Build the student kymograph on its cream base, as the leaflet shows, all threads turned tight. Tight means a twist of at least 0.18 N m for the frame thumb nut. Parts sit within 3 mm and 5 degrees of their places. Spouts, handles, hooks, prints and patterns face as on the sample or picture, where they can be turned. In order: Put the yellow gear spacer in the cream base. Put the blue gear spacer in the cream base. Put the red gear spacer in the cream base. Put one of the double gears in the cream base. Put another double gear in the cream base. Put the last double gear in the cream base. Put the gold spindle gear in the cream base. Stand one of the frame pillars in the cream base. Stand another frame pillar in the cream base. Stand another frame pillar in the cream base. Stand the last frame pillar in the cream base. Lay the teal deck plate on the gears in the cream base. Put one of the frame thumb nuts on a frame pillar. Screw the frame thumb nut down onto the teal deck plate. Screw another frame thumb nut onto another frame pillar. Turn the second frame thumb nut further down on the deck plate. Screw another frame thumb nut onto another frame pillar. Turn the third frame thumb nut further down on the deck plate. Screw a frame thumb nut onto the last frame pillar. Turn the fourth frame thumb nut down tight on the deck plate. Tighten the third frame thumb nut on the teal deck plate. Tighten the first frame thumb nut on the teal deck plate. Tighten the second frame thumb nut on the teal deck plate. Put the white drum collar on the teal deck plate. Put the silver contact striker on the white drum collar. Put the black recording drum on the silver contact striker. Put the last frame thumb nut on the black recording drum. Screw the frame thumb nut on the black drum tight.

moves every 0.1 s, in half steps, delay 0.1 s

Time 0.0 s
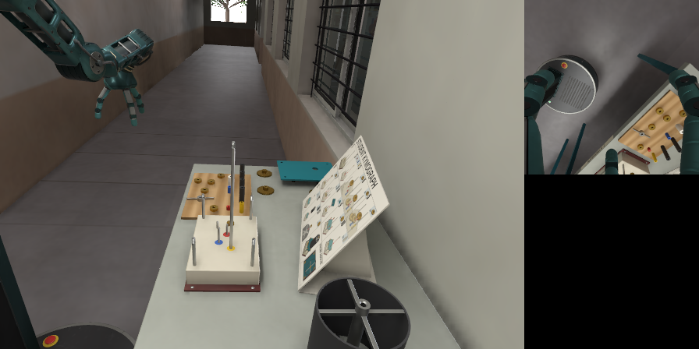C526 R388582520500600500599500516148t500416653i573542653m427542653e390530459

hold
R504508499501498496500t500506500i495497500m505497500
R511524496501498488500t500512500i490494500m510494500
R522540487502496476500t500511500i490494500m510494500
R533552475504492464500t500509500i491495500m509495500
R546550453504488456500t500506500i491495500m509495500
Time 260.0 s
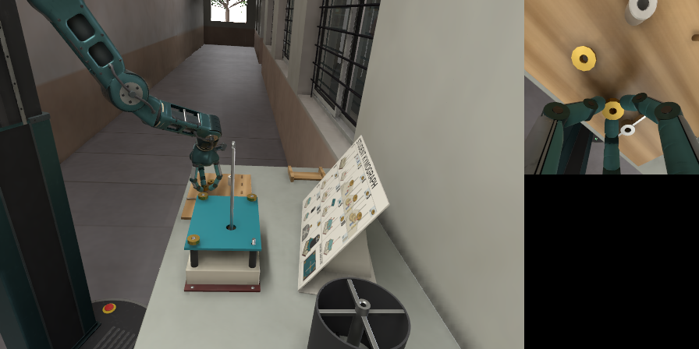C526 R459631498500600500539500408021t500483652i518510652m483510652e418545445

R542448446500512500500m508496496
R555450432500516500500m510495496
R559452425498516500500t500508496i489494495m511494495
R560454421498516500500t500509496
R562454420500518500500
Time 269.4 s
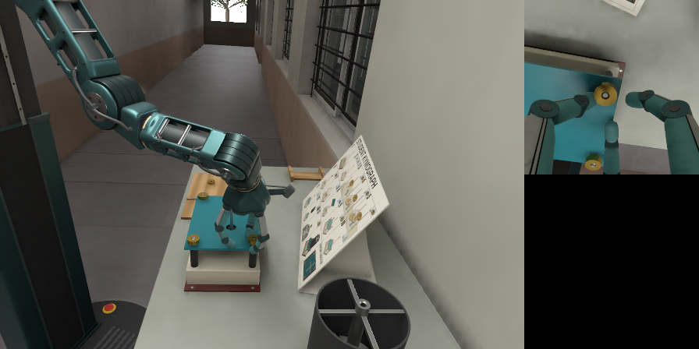C526 R497611395499600502472502404041t500467653i523513652m476514652e434537403

R560498499t500505499i501501501
R552500518t500509498
R524502537
R496500549t500501500
R469500549t500499500m506497499
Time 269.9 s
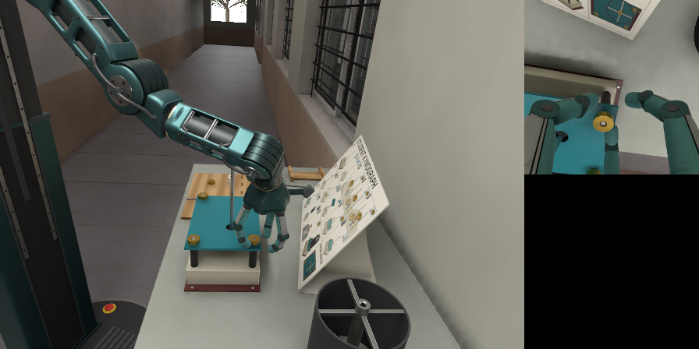C526 R505611400499600501471500404044t500473652i524514653m469518654e441533404

R456500536m509495498
R453502504m505497499
R458504472i498499499m501499500
R469506450i492496497
R490504445i490494497m499501500
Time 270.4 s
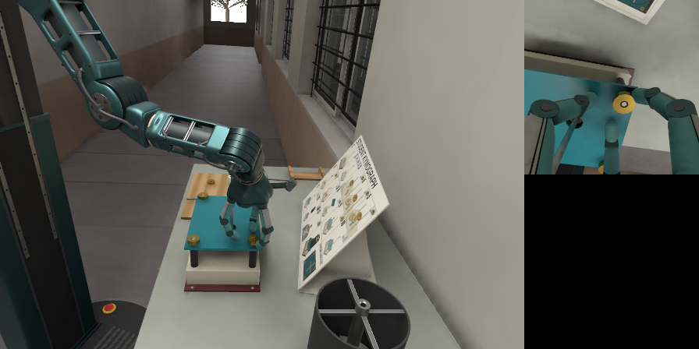C526 R496611399500600501471501404042t500472652i528516653m476514652e430541406

R525498459
R546498480i499499500
R562498499t500505499
R554500517t500509498i502501501
R524502539
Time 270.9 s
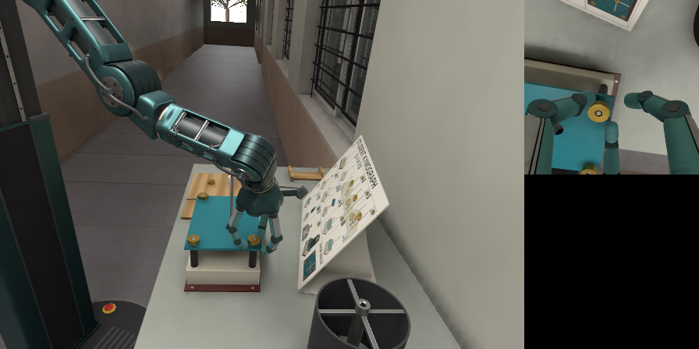C526 R504611396499600501471500404040t500470653i523513652m476514652e440532401

R495500545t500501500
R472498528t500499500m506496499
R467498498m509495499
R478500487m506497499
R493502489m501499500
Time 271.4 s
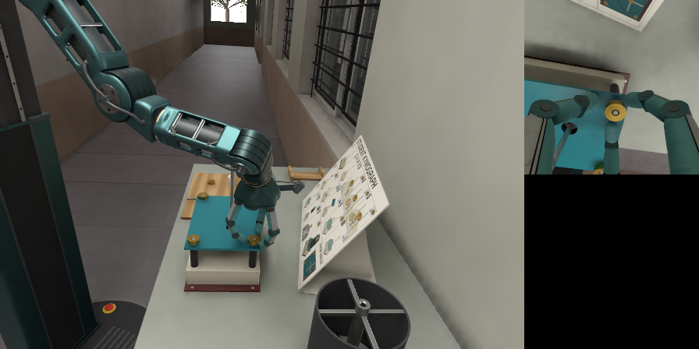C526 R501610400500600500471500404039t500472652i524514653m476514653e437536405

hold
R499500496
R497500505m499501500
R494500524
R487502538
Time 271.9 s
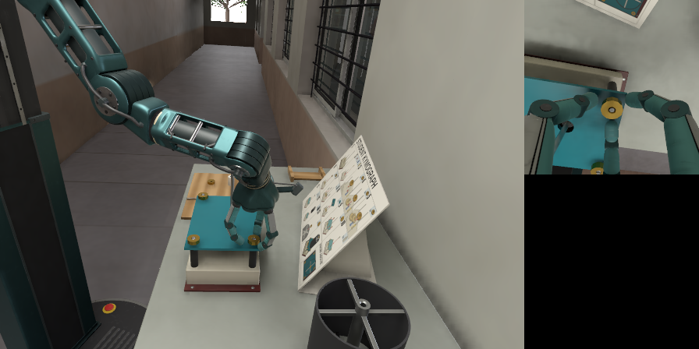C526 R500611401500600501471501404040t500472652i525514653m476514653e435537405

R475502515
R465502482i496498499
R475502459i492495498
R498502451i490494497
R529500460i495497498
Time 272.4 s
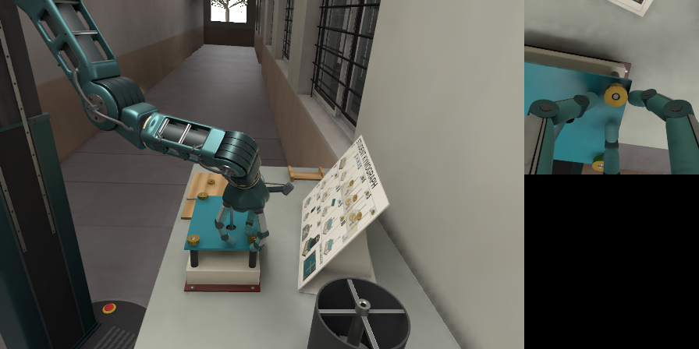C526 R496611396500600501471501404040t500472652i525514653m476514653e432539404

R546500478i499500500
R559498497
R550500518t500509498i502501501
R522500540
R496498549t500501500
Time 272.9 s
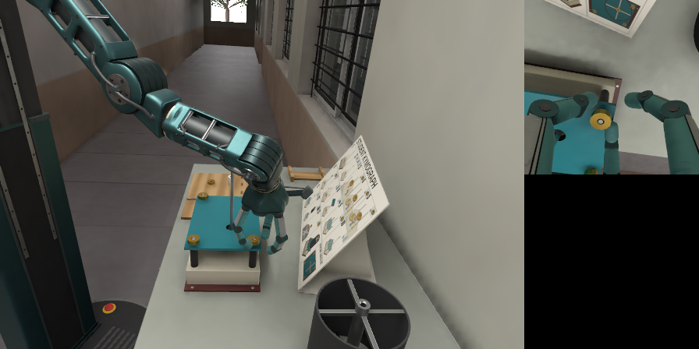C526 R506611398499600500471500404043t500473652i524514653m470517654e443531402

R469500549m506497499
R457500534m509495498
R453502502m505497499
R458502472m501499499
R469504450i493496498m499500500
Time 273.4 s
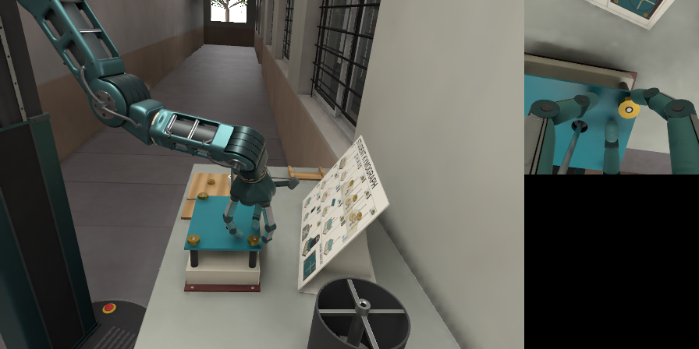C526 R498610402501600500471500404045t500472652i532519654m477513652e431540407

R490502445i490494497
R525500459
R548500479i499499500
R562498499
R554500517t500509498
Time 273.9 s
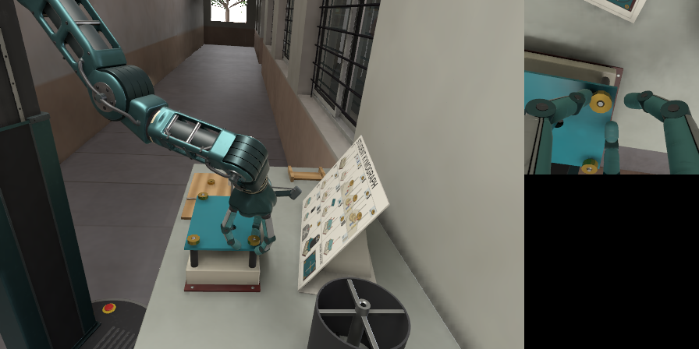C526 R501611395500600501472501404043t500465654i523514652m476514652e437535401

R524502537
R496498549t500501500
R467498550t500499500
R456500536m509495498
R453502504m505497499
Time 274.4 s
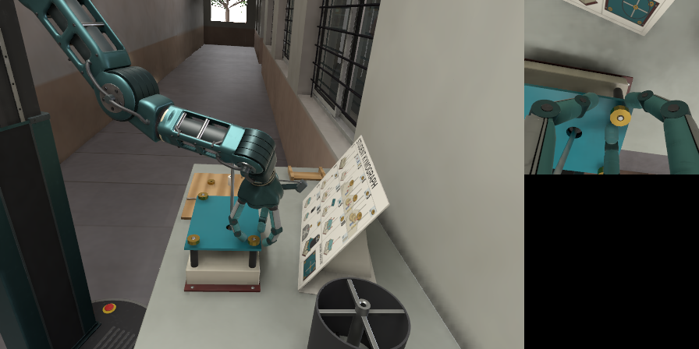C526 R501610404500600500471500404042t500472652i526515653m475515653e435538407

R458504472m501499500
R469506450
R490502445i490494497
R525498459
R546500480i499499500
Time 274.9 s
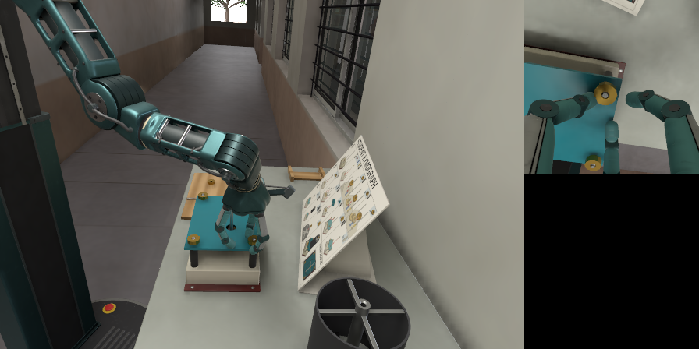C526 R496611395499600502472502404041t500467653i523513652m476514653e434537403

R562498499t500505499
R554500517t500509498
R524502537t500506499
R494500549t500501500i501500500
R468500552t500499500
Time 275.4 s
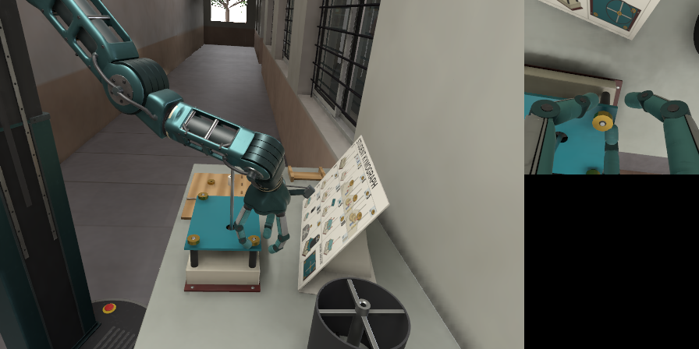C526 R505611400499600501471500404043t500473652i524514653m469518654e441532404

R456500536m508495498
R453502504
R458502472m501499499
R468504448i492495498
R490504445i490494497m499501500
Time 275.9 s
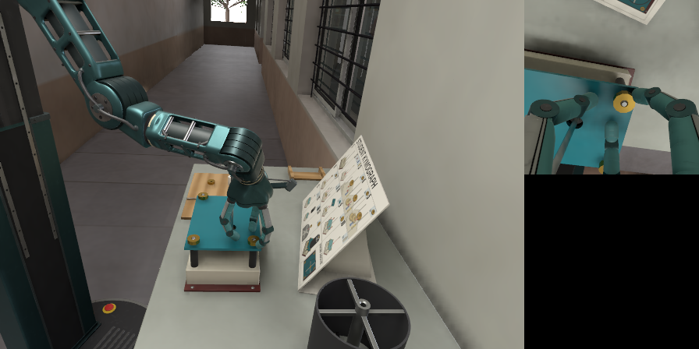C526 R496611399500600501471501404042t500472652i528516653m476514652e430541406

R525498459
R546498480i499499500
R562498499
R554500517t500509498i501501501
R524502539t500506499
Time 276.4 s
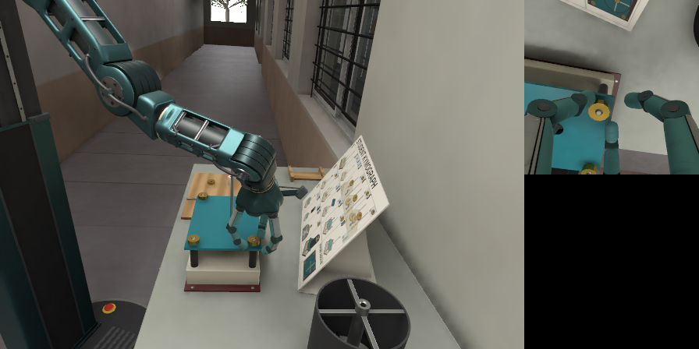C526 R505611397499600501471500404040t500471652i524514652m475514652e443530401

R496500549t500501500
R469500549m506496499
R455500534m509495498
R453500504t500499500m505497499
R458502472m501499500
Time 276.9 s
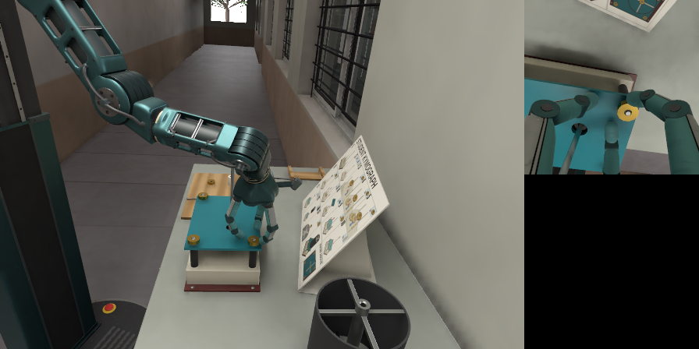C526 R499610405501600500471500404044t500472652i531518654m476514652e432540407

R469506450
R490504445i490494497m499501500
R524498457
R543498481i499499499
R541500506t500505499
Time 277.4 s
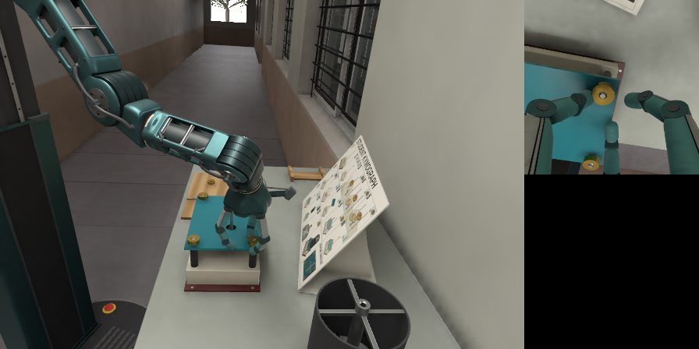C526 R499611395499600502472501404043t500464654i523513652m476514652e437535402

R517502525t500509498
R498504523t500507498
Rt500501500i501500501
R495498503
hold
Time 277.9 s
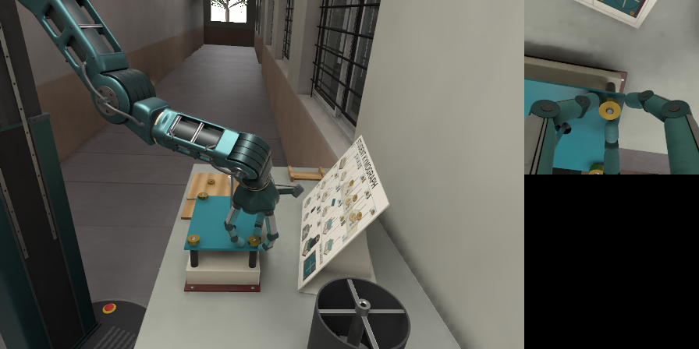C526 R500611399500600501471501404039t500473652i525514653m476514652e436536404

R503500503t500499500
R505502503
R503502503
hold
hold
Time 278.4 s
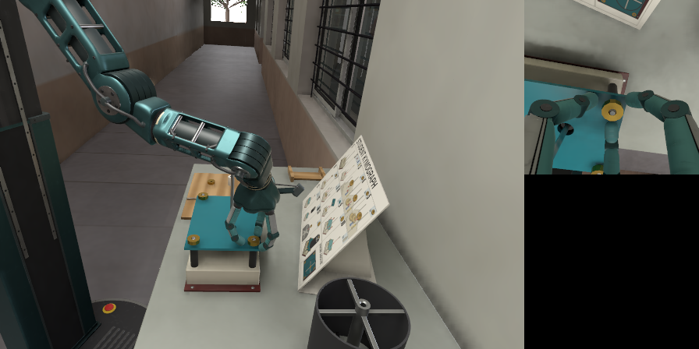C526 R501611400500600501471501404040t500472652i525514653m476514652e436536404

R500500500
hold
Rt500502500i497498499m502499500
Rt500505500i495497499m503498500
hold
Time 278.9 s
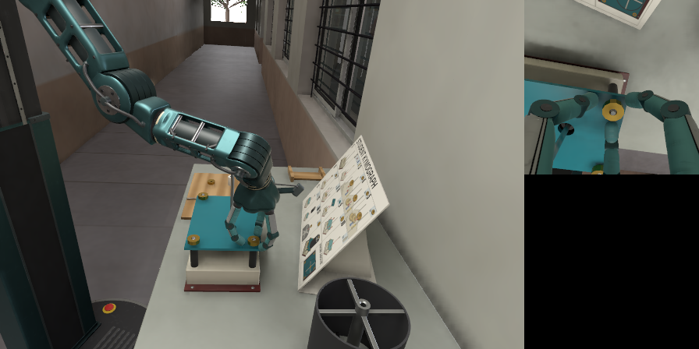C526 R501611400500600501471501404038t500473652i524514653m476514652e436536404

Rt500505500i501500500m503498500
Rt500505500i501500500m503498500
Rm503498500
Rt500504500m503498500
Rt500505500m503498500
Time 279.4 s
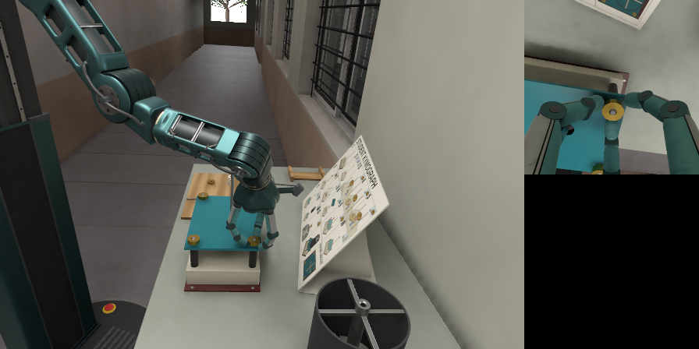C526 R501611400500600501471501404029t500481653i524514653m482511652e436536404

Rt500499500m504498500
Rt500501500i498499500m501500500
Rt500510495i486492494m512493494
Rt500519490i477487488m521488487
R500500500500506500500t500517492i478487489m519489489
R500500500500534500500t500518490i475486486m521488486
R500500498500566500500t500518491
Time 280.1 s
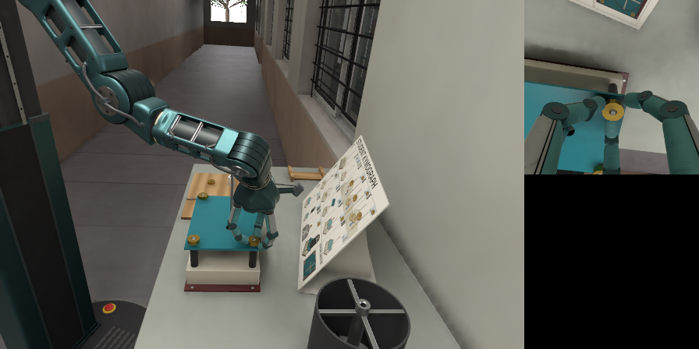C526 R501611400500600500466500406025t500483652i523513653m483510652e436537405

R498500499500582502500t500520490i473484484m525486484
R498500500502582500500t500523487i473484483m526485482
R500498500500574500500t500526485i474485483m529483479
R500498502500560500500i475485483
R500498502500534498500m528483479
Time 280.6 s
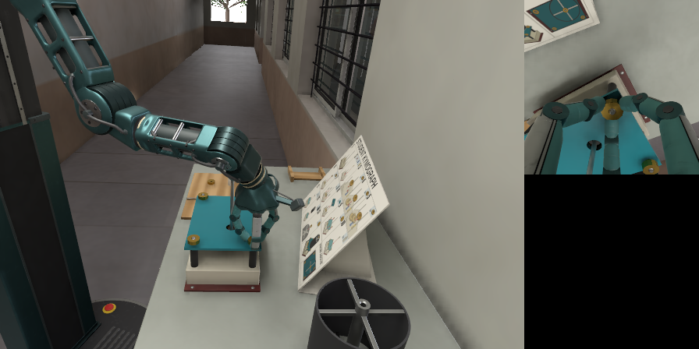C526 R501611399500600501412500452020t500483652i517510650m484509651e423545411

R500498502500512498500m528483479
hold
hold
R500498500500524500500i475485483m528483480
R500498502500544500500i475485483m528482480
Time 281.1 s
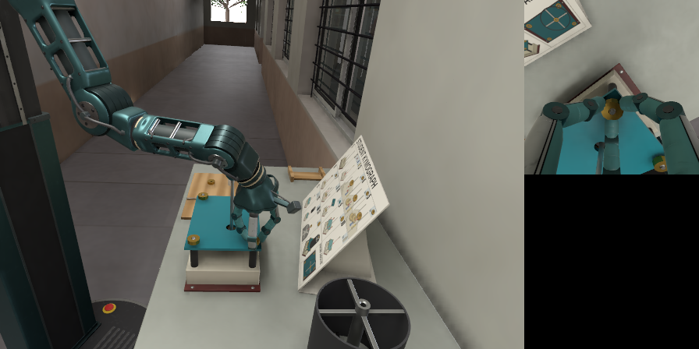C526 R501611399501600501407501463020t500483652i517510650m484509651e422546412

R500498502500552500500m528482480
R502498500500550500500m527483480
R501498498498532500500i475484483m526483481
Ri473483481m525483481
Rt500523486i471482481m524484481
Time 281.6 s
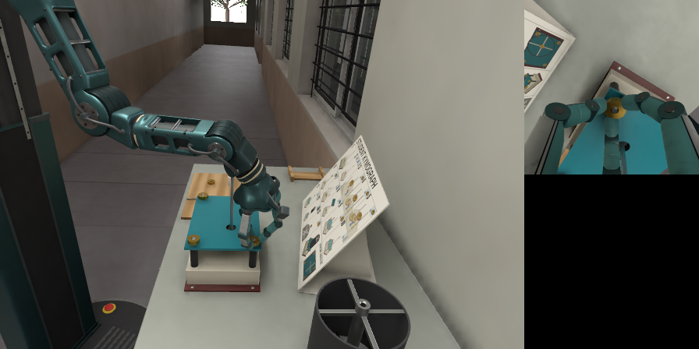C526 R502611400501600501400501494018t500485651i519511651m487508650e420547414

Rt500522486i471482480m524484481
R498498499500500500500i471482480m525484481
Ri472482481m524484482
Ri472482481m524484482
Ri472482481m524484482
R498500500i471482481m524484482
Ri471482480m524484482
Ri472482481m524484482
Ri472482481m524484482
Rt500521487i473482482m523485483
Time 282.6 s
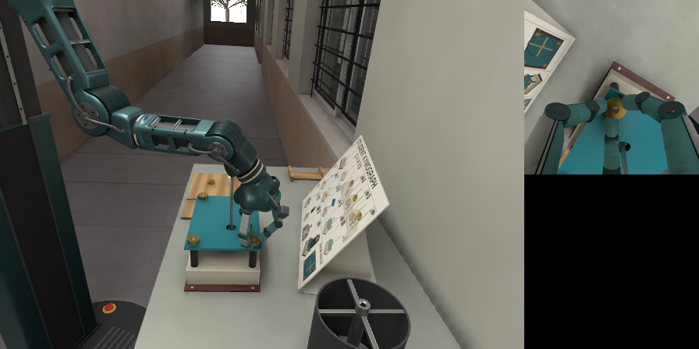C526 R502611400501600501400501494018t500485651i520511651m487508650e420547414

Rt500510495i486491493m512492493
Rt500499500i499500500m500500501
Ri501500500m499500500
R500500498t500499500i501500500m499501500
Rt500499499i501501499m498501499
Rt500498500i502501500
Rt500498500m498501500
Rt500499500i501500500
Ri499499500
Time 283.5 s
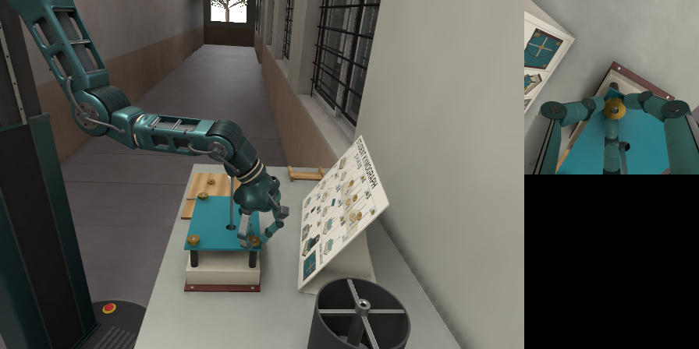C526 R501611400501600501400501494027t500481651i523513651m483510651e420547414

Rt500497500m498501501
Rt500496501i498499501m497502501
Rt500496501m497502501
Rt500497501m497502501
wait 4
R497500495500486500500
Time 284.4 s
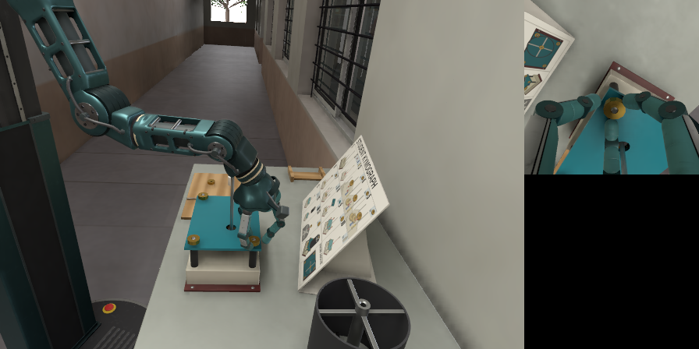C526 R502611400501600501400501494032t500476652i521512652m479512652e420547414

R494500491500466500500
R496500493500440500500
R499500496500418502500
R501500498500408500500
R504498499500412500500
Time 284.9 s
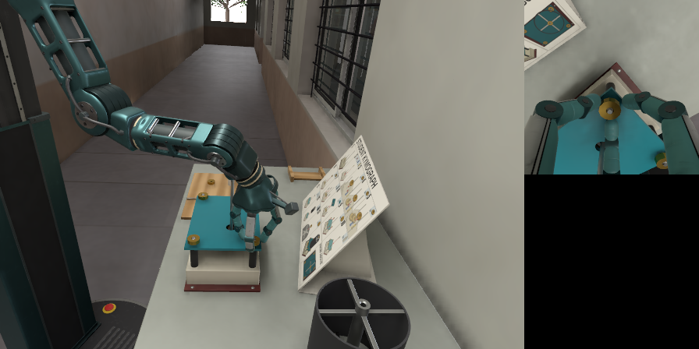C526 R500611399500600501415500447032t500476653i521512652m479512652e425544409

R502498500502444500500
hold
R498500500500498500500
hold
Rt500503500i498499500m502499500
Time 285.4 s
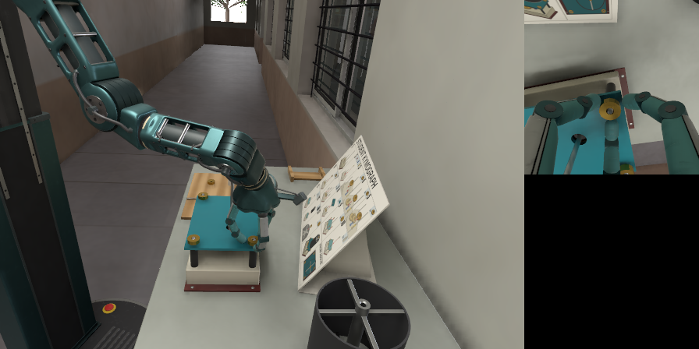C526 R501611399500600501437501422032t500475653i521512652m479512652e429541407

Rt500505500i496498500m504498500
Rt500505500
Rt500500499i496498500m504498500
Rt500499499i496498500m504498500
R500500498i496498500m501499500
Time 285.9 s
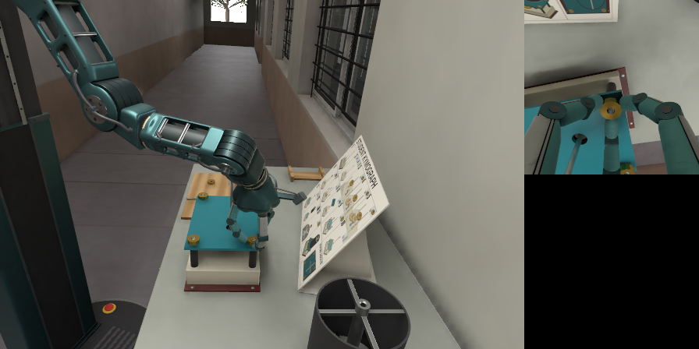C526 R501611399500600501437501422025t500479653i518510652m482510652e429542407

Rt500514495i486492492m514492492
Rt500526487i472484479m529484479
R500500500500504500500t500535479i463479467m538478467
R500498500500524500500m537479468
R500498500500544500500t500533479m536479469
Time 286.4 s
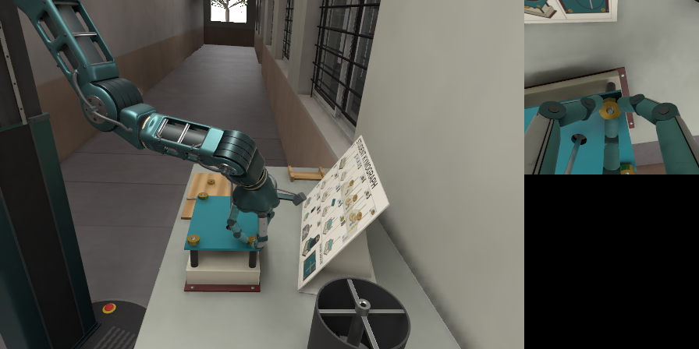C526 R501611399500600501437501423020t500480652i515508651m485509651e429542407

R501498498500554500500
R501498498500554500500
R501498496498536499500
hold
hold
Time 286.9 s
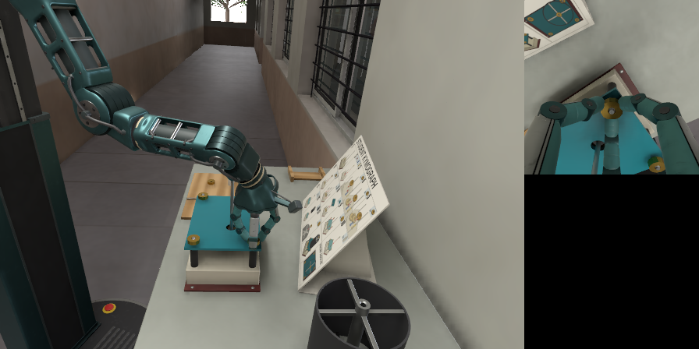C526 R501611399500600501412501453019t500481651i516509651m486508651e423545411

R501498496500502500500
R501498496500506500500
R499498496500526500500
R499498494500546500500t500531481m536481470
R499498494500556500500
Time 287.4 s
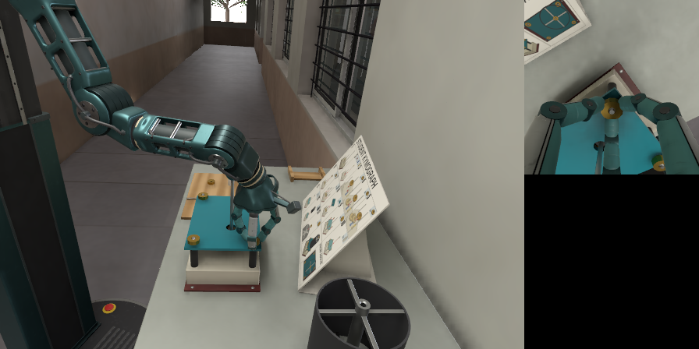C526 R501611399500600501407501464019t500482651i516509652m486508651e421546412

R499498494500556500500i462479468m536481470
R499498494500536498500i462479468m536481470
R497498497500516500500i462479467m537481469
Rt500529481i464480469m539480468
R498500500498502500500i465481469m539480468
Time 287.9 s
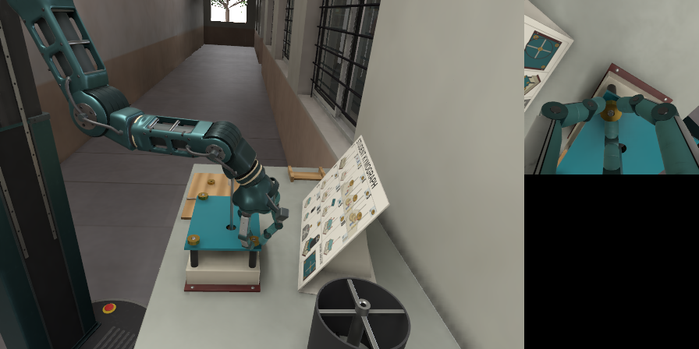C526 R501611398501600501400501494019t500483651i514508651m483510652e419547414

Ri465481469m539480468
Ri465482469m540480468
Rt500522487i471485479m532484478
Rt500508496i489495494m512494494
Rt500499500i501500500m500500501
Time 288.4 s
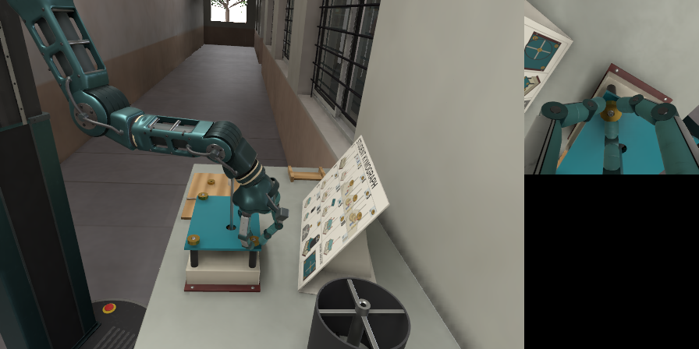C526 R501611398501600501400501494019t500483651i514508651m482510652e419547414

Rt500499500m499500500
Rt500499500i501501500m499501500
R499500502t500499499i501501499m499501499
Rt500495500i506503500m496503500
Rt500492500i508505500
